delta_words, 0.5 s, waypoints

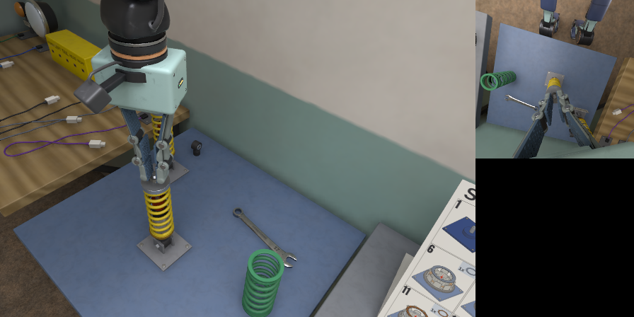R -105 359 373, -1 100 0, -98 -1 18, 12. Base. Camera 569, 4 66 75, 100 -6 0

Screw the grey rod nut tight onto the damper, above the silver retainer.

R right 0 tipaway 0 open 12 B500500500
